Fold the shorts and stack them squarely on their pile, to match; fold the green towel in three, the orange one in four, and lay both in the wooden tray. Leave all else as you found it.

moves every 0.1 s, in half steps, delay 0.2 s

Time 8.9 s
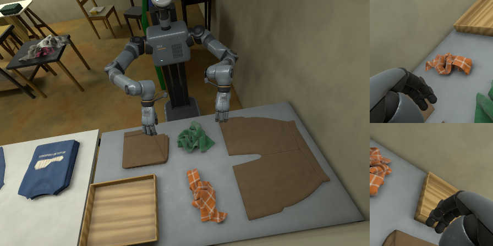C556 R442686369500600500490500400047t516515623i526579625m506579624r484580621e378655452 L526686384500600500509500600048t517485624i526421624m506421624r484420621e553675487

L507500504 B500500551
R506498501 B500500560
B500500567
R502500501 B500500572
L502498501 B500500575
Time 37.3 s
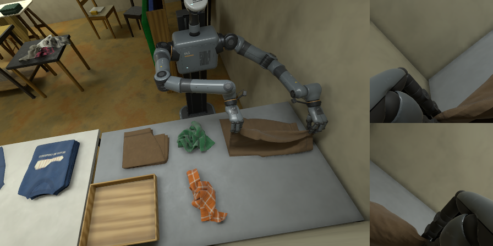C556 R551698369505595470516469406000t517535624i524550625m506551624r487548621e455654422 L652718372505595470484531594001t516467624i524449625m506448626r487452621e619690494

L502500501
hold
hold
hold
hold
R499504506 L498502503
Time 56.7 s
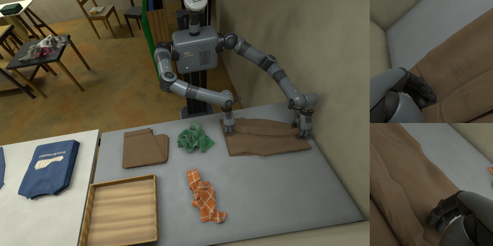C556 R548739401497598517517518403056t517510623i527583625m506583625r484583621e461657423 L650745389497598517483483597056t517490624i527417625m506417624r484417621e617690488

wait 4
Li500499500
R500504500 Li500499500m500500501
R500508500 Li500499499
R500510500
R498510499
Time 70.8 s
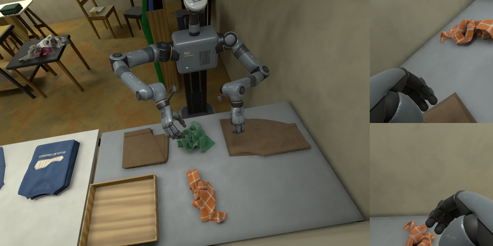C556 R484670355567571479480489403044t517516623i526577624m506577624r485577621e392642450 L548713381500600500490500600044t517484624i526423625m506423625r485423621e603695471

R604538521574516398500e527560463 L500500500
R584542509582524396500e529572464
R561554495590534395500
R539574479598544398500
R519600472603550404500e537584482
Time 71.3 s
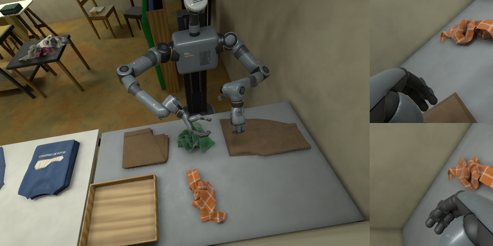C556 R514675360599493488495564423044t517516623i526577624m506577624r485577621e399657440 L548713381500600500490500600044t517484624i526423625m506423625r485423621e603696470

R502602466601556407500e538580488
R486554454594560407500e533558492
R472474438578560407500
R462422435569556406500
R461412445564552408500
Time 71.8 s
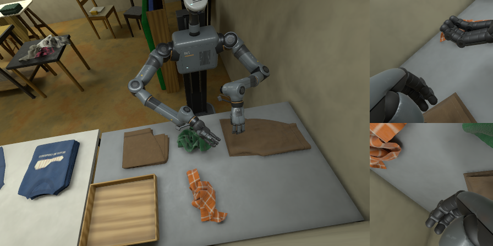C556 R516694348547462421553584491044t517516623i526577624m506577624r485577621e408677435 L548713381500600500490500600044t517484624i526423625m506423625r485423621e603695471

R463426461564546410500
R471446475564542415500
R477466491565538420500
R472496499568538427500
R457532502570542435500
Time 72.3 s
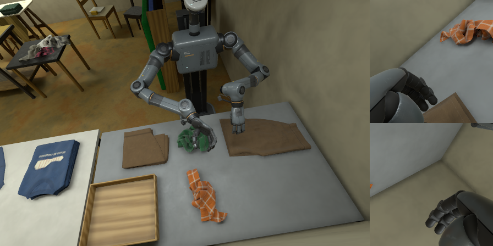C556 R503677335487511401598519489044t517516623i526577624m506577624r485577621e413676432 L548713381500600500490500600044t517484624i526423625m506423625r485423621e603695471

R442564507573546442500
R440580515572546451500
R446576523567542459500
R460564532561538465500
R469554535554532470500
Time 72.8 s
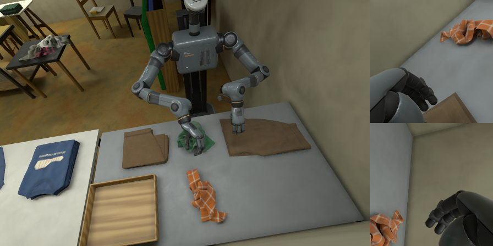C556 R491690337481578441584482449044t517516623i526577624m506577624r485577621e414679433 L548713381500600500490500600044t517484624i526423625m506423625r485423621e603695471

R477544533545528476500
R482532529538522481500
R487522525530516485500
R491514518521512492500
R495508511512506496500
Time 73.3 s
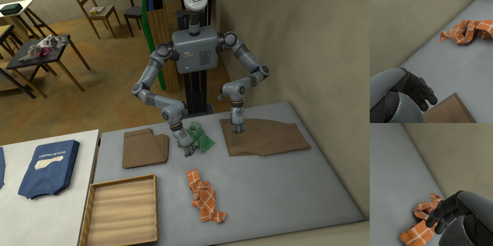C556 R483705347496599489561494421044t517516623i526577624m506577624r485577621e412683436 L548713381500600500490500600044t517484624i526423625m506423625r485423621e603695471

R500504504505502499500
hold
R500500500500500500500
hold
hold
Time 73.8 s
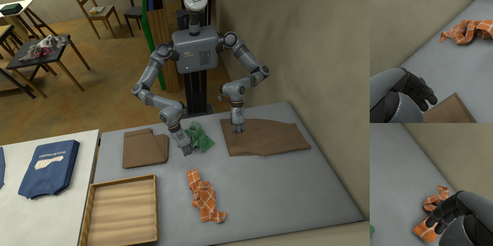C556 R482708350500600500556500417044t517516623i526577624m506577624r485577621e412684436 L548713381500600500490500600044t517484624i526423625m506423625r485423621e603695471

R500490500e502496501 L500492500e501490498
R500476500e502482501 L500476500e501476498
R500464500e500466500 L500464500e500464500
R499460502e499460502 L499462502e499460502
R499468502e499468502 L499470502e499468502
R500486500e500484500 L500484500
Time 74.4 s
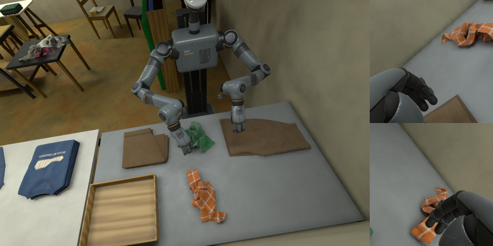C556 R482703350500600500556500417044t517516623i526577624m506577624r485577621e412680436 L548708381500600500490500600044t517484624i526423625m506423625r485423621e603691470

hold
R501500498
L500500500
hold
hold
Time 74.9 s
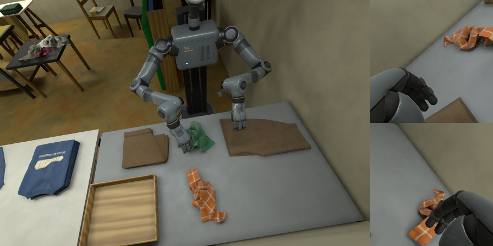C556 R482699350500600500556500417044t517516623i526577624m506577624r485577621e412676436 L548704381500600500490500600044t517484624i526423625m506423625r485423621e603686470

B507500499
B519500497
B533500494
B545500492
B553499490
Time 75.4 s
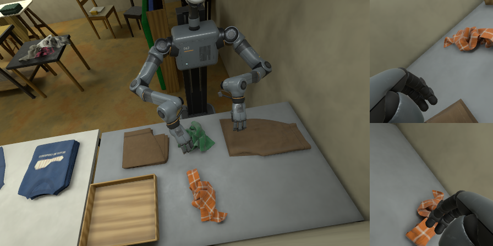C556 R482698348500600499556500417044t517516623i526577624m506577624r485577621e412676433 L548703379500600499491501600044t517484624i526424625m506423625r485423621e603687467

L500502496 B555499489
B553499491
B546500494
B537500495
B524500496
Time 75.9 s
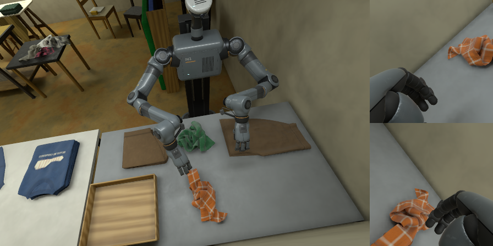C556 R480699320500600500553500415044t517516623i526577624m506577624r485577621e413676409 L547704348500600500494500600044t517484624i526423625m506423625r485423621e605686436

B510500498
B501500505
B499500515
B499500527
R505502496 B500500539
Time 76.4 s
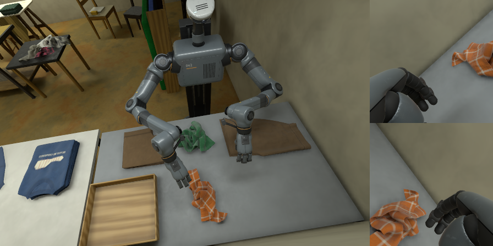C556 R480699309500600500553500415044t517516623i526577624m506577624r485577621e414676398 L547704337500600500495500600044t517484624i526423625m506423625r485423621e606686424

L507504497 B500500548
R504500500 B500500556
B500500562
R502496504 B500500568
L502500501 B500500573
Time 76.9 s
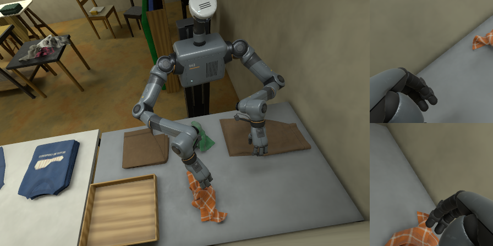C556 R506699308500600500565500424044t517516623i526577624m506577624r485577621e427676386 L568704345500600500480500598044t517484624i526423625m506423625r485423621e614687440

B500500578
R502500501 B500500580
B500500580
B500500579
B500500576
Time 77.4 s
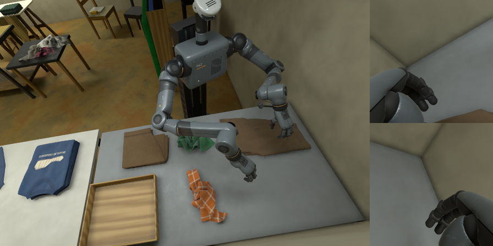C556 R555699316500600500583500444044t517516623i526577624m506577624r485577621e457676369 L604704369500600500454500589044t517484624i526423625m506423625r485423621e621687473

B500500572
B500500566
B500500560
B500500551
R497500498 B500500542
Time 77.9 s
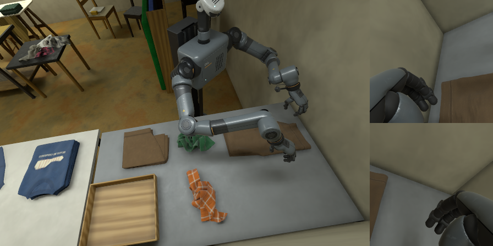C556 R599699337500600500595500470044t517516623i526577624m506577624r485577621e491676361 L632704402500600500431500572044t517484624i526423625m506423625r485423621e620687506

B500500532
R497500498 L498498496 B500500523
R497500498 B500500512
R497500498 L498500496
hold
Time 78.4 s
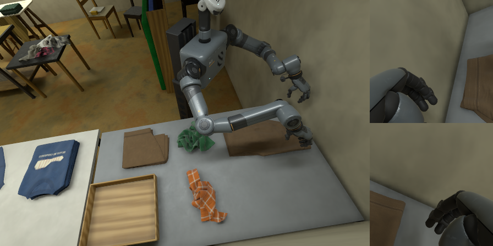C556 R620699353500600500599500484044t517516623i526577624m506577624r485577621e510676361 L643704422500600500421500561044t517484624i526423625m506423625r485423621e615687523

hold
hold
hold
R510504504 L500504496
R517510506 L501510487
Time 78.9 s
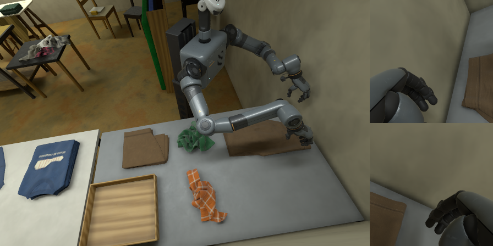C556 R620699353500600500599500485044t517516623i526577624m506577624r485577621e510676360 L643704422500600500421500561044t517484624i526423625m506423625r485423621e615687523

R527516509500498500500 L503516480
R538522511 L503522476
R547530515500498500500 L504528470
R551536517498496499500 L505534465
R551540517 L504538467
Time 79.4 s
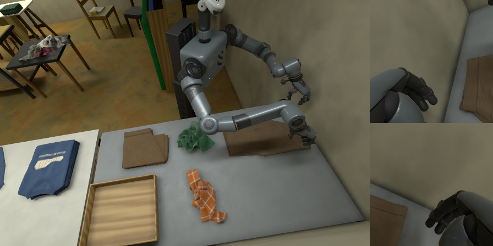C556 R625702355500600500599500486044t517516623i526577624m506577624r485577621e515677363 L643707419500600500421500561044t517484624i526423625m506423625r485423621e615687520

R546542516500498500500 L502538466
R543542517500496500500 L503540469
R540546515 L502542471
R538546514499498497500 L502542471
R534550514499498497500 L502542473
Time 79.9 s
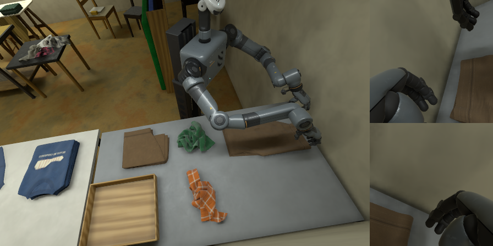C556 R638712359499600500599501488044t517516623i526577624m506577624r485577621e527678370 L644716410500600500421500561044t517484624i526423625m506423625r485423621e613690513

R530550512498496499500 L501544475
R528550512 L500546477498502499500
R525552513 L503548480
R522554511 L503548480
R516550508 L500544484
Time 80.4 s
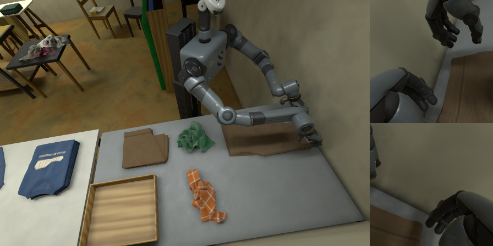C556 R649727363499600500600501492044t517516623i526577624m506577624r485577621e536680378 L645730402500600500421500561044t517484624i526423625m506423625r485423621e610693507

R512542507 L500536488e496504488
R509532505 L500528493
R504522505 L500520496
R502512501 L499512497
R500504500
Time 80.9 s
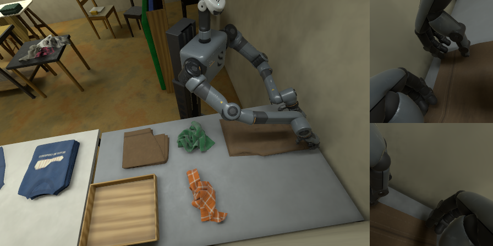C556 R653740365500600500600500491044t517516623i526577624m506577624r485577621e542682385 L645741398500600500421500562044t517484624i526423625m506423625r485423621e608695503

hold
hold
hold
R497508501 L500506500
R495516501 L498514499
R493518500 L498516499
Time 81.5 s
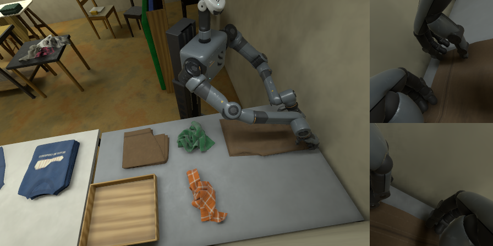C556 R654741366500600500600500491044t517516623i526577624m506577624r485577621e543682386 L645742397500600500421500562044t517484624i526423625m506423625r485423621e608695502

R496516500 L498516499
R496512500 L498512499
R497512501 L500510500
Rt500500501 L500510500
Ri500500501 Li500499500
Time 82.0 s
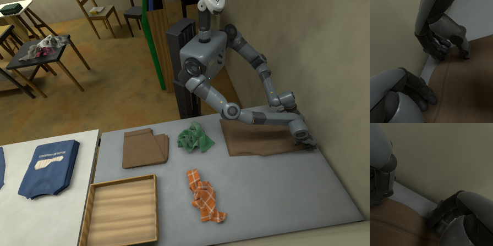C556 R653745366500600499600499491044t517517623i526577624m506577624r485577621e542684387 L645745397501600499421501562044t517484624i526423625m506423625r485423621e607696502

Rm500500501 L500510500
hold
Ri500501500
Rt499499500 L500512500
Lt499500499
L498510499i500499500
hold
Ri500501500
L500510500
Rt500499499 Lt500500501
Rt500503499i500498500m500497500r500497500 Lt500498501i500502500m500502501r500503500
Rt500505500i500495500m500495500r500495500 Lt500495500i500505500m500505500r500505500
Rr500495500 Lr500505500
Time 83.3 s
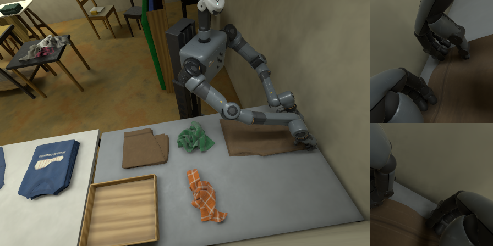C556 R653745366501600499600499491044t517517623i526577625m506577625r485577621e542684387 L645746397501600499421502562044t516484623i526423625m506423624r485423621e606697502

Rt500504500i500495500m500495500r500495500 Lt500495500i500505500m500505500r500505500
Rt500505500i500495500m500495500r500495500 Li500505500m500505500r500505500
Ri500495500r500495500 L500512500t500496500m500505500r500505500
Rt500505500i500495500m500496500r500495500 Lt500496500i500505500m500505500r500505500
Rt500506500i500495500m500496500r500495500 Lt500495500i500505500m500505500r500505500
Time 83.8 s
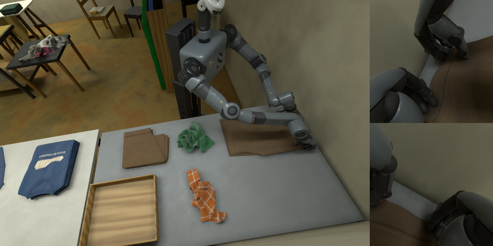C556 R653745366501600499600499491033t516520624i526570625m506570624r485569621e542684387 L645745397501600499421502562033t516478624i526429625m506429624r485431621e606697502

Rt500506500i500495500m500496501r500495500 Lt501495500i500505500m500505500r500505500
Rt501507500i499494500m500496501r500495500 Lt500495500i499506500m500505500r501506500
Rt501502499i499494500m500495500r500495500 L501512503t500495500i499506500m500505500r501506500
Ri499493500m500494500r500495500 Lt500495500i499506500m500505500r501506500
Ri499493499m500494500r500494500 Lt500495500i499507500m500506500r501506500
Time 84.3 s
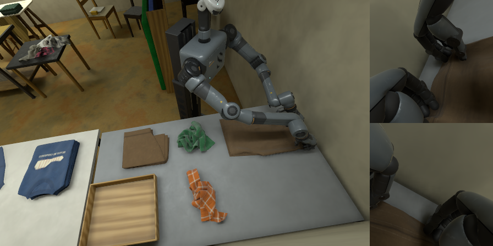C556 R653744366500600499600499491025t516523624i525564625m506564625r486561621e542684387 L645745396501600499421502562021t517472624i525434625m506434625r486439621e606696502

Ri499492499m500495500r500494500 Lt500494500i499508500m500506500r501506499
Ri499493499m500494500r501494500 Lt500494500i499509499m500506500r501506499
Ri499494500m500495500r501494500 Lt500494499i500504498m500507499r501506500
Ri499494500m500495500r501494500 Lt500494499m500507499r500505500
Ri499493499m500495500 L500512504t500494500i500501499m500502499r500504500
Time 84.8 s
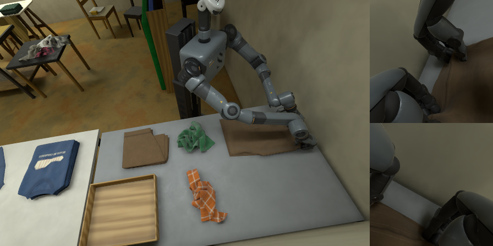C556 R653745366501600500600499492018t517521624i524555625m506555625r487552621e542684387 L645745396501600498422502562008t517465624i525441626m506440626r487447621e606696502

Rm500495500 Lt500495500
Rt500506500i500497499m500499500 Lt500494500
R498510496t501520497i499491497m500497498 Lt500492499
Rt503533491i499484493m500493496 L502514504t502484494i499510497m500506498r500497499
Rt505541484i498479489m500489494 Lt504471487i499518494m500511496
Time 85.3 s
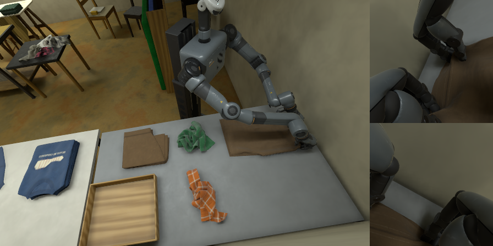C556 R653745366500600500600500492011t516522624i524549624m506550625r487547621e542684387 L644745396501600499422502562004t517461625i525439625m506441625r487451622e606696502

R499512495t505539484m500488495 L502512504t506463479i498524490m500514494r500499500
Rm500489495
Rt505539483m500488494
L501514503
R499512495
Rt505539483
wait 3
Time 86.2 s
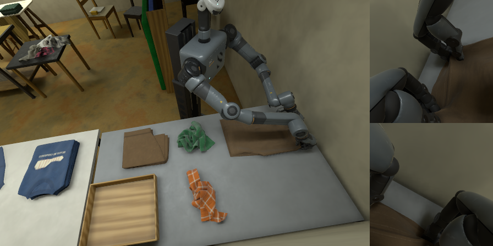C556 R652744366500600499600500491004t516528624i524548624m506549625r487547621e542684387 L644745396501600499421502562000t517457624i525441625m506440625r487449622e606697502

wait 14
R499506495 L501510503
R496502495 L499504502
R494496494t505539483 L497498501
R490490494 L494490499
R486482496 L492480498
R486474496 L490472494
R487470499 L490470494
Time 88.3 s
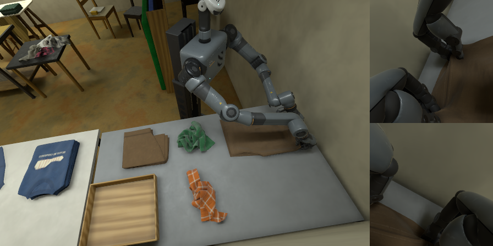C556 R651743366500600500600500491004t516529624i524548624m506549625r487547621e540684384 L644744396500600499421501562000t517457624i525441625m506440625r487449622e607696502

R487472499 L490470494
R489476498 L491474495
R491480499 L493478496
R493486500 L494486499
R496490500 L496490500
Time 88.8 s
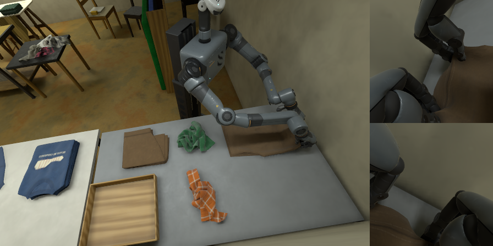C556 R648736365500600499600500491003t516529624i524548624m506549625r487547621e535685379 L641737395500600500421501562000t517457624i525441625m506440625r487449622e607695501

R497494501 L498494499
hold
hold
hold
R496494500 L494494499
R491488499501500498500 L489488498
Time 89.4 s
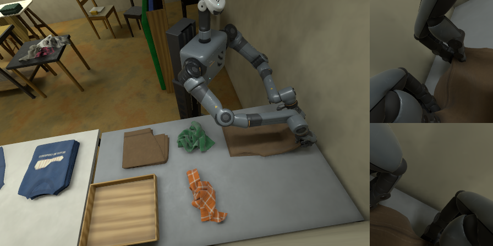C556 R647733365500600499600500491003t516529624i524548624m506549625r487547621e533685378 L640734394500600500421500562000t517457624i525441625m506440625r487449622e608694500

R483484497 L482482498
R479478496499498497500 L478478498499500497500
R472472497500498496500 L472472497498500496500
R467468496 L467468496
R465466495500500496500 L464468494498500496500
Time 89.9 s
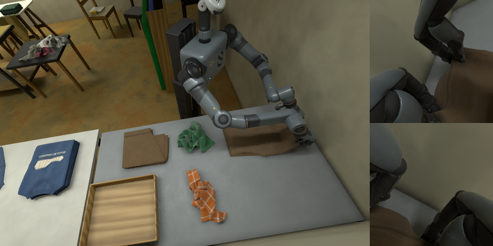C556 R644730365501600499600499492003t516529624i524548624m506549625r487547621e529685375 L637731394501600499421501562000t517457624i525441625m506440625r487449622e608694500

R465468495 L464468494e502496497
R463472496499500497500 L463470496498500496500e501496494
R463472496500500496500 L464472494e500496493
R461474495 L462474493498500499500
R462474493502500497500 L461474495497500498500
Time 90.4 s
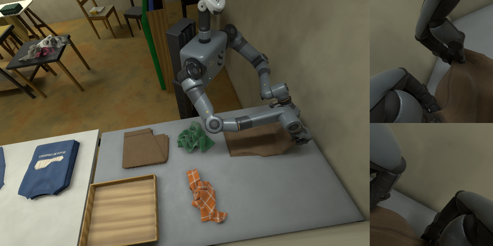C556 R634721364505600499599494492003t516529623i524548624m506549625r487547621e518687369 L628722393505600497421506561000t517457624i525441625m506440626r487449622e608694500

R462478493500500496500 L459478494498500496500
R461480495500498496500 L459480494498500496500
R459480494500498496500 L459480494498500496500
R459480494 L458482496498500496500
R458482496499500497500e454492486 L456482494498500496500
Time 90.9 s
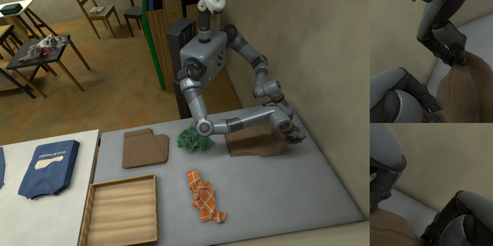C556 R624715362510600500599490492003t516529623i524549624m506549625r487547621e507687365 L617716391507600494421509561000t517457624i525441625m506440626r487449622e606694497

R456482494500500496500 L456482494498500496500
R456482492500500496500 L456484494498500496500
R456484492500500496500 L456484494498500496500
R456486494500500496500 L456486494498500496500
R454486495500500496500 L455486493498500496500
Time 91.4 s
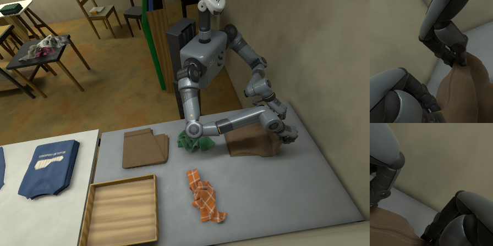C556 R613710360514599499599486492003t516529623i524549624m506549625r487547621e494686362 L607711390511599492422513561000t517457624i525441625m506440626r487449622e604695493

R452486494500500496500 L453488492498500496500
R453488492500500496500 L453490492498500496500e491496480
R460490492499500497500 L459492494498500496500
R466494494499500497500 L467494496
R476496497 L476496497498500499500
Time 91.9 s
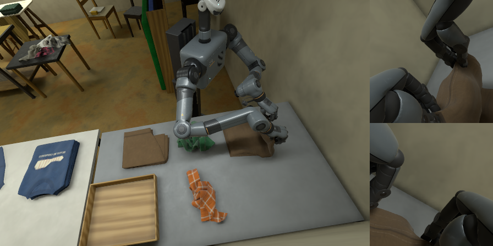C556 R600706358519598499598481492003t516529623i524549624m506549625r487547621e479684362 L593707388515598489422518560000t517457624i525441625m506440626r487449622e601696487

R482496498 L482496498
R489498498500500500500 L491498499
hold
hold
hold
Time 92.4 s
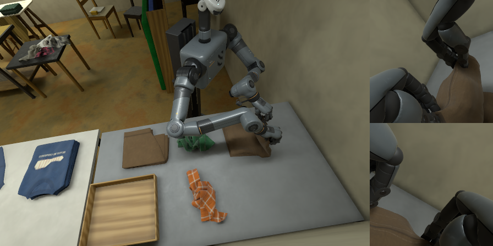C556 R593705357520598499598480492003t516529623i524549624m506549625r487547621e472682362 L587706387516598488423520560000t517457624i525441625m506440626r487449622e599696485

hold
hold
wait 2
R496502500 L496502500
R489506498 L488506500498500499500
R482510498499500497500 L482510498
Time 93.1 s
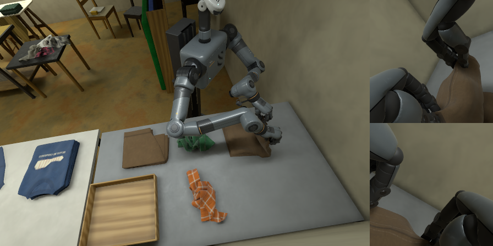C556 R593705357520598499598480492003t516529623i524549624m506549625r487547621e472682362 L587706387516598488422520560000t517457624i525441625m506440626r487449622e599696485

R478512498 L478514498
R473516498 L472518497499500497500
R470520496 L470522496
R467524496499500497500 L469524497
R467524496 L467522496
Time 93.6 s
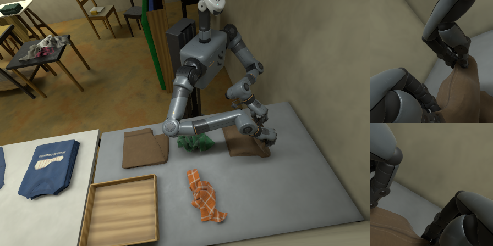C556 R589708357522598498597478492003t516529623i524549624m506549625r487547621e466682364 L582709386517598487423522560000t517457624i525441625m506440626r487449622e597697484

R467524496 L467522496498500499500
R467522496 L469524497
R467524496501500498500 L469526497498502499500
R470524496499500497500 L470526496499502497500
R469524497 L470524496e487502490
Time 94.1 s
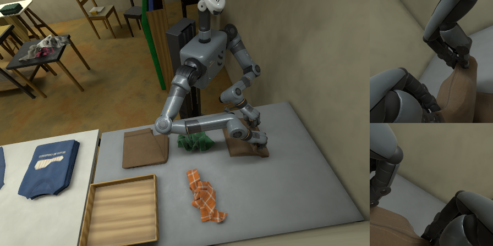C556 R579716355523597498597477492003t516529623i524549624m506549625r487547621e456681368 L573716385518597486423523559000t517457624i525441625m506440626r487449622e592700482

R469526497 L470524496498500499500e489502491
R470526496 L472526497
R472526497 L471526498
R472526497 L472526497
R472526497 L472528497
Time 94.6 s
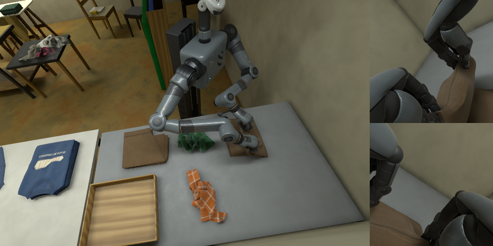C556 R571723354524597498597476492003t516529623i524549624m506549625r487547621e448680372 L565723384519597485424525560000t517457624i525441625m506440626r487449622e589701480

R472528497 L472528497
R472528497 L472528497
R472528497 L473528495e492492486
R472528497 L474528496e503482480
R473528498 L474528496e502480478
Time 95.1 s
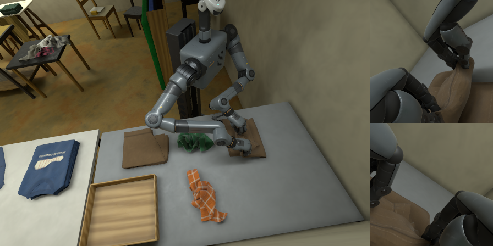C556 R564730353524597498597476492003t516529623i524549624m506550625r487547621e442679376 L558730383519597485424525560000t517457624i525441625m506440626r487449622e583703478

R474530496 L474528496e499484478
R476526497 L479524496e497486482
R480522497 L482520498e497490486
R487516499 L487514499e497490489
R491512499 L491510499e499490490
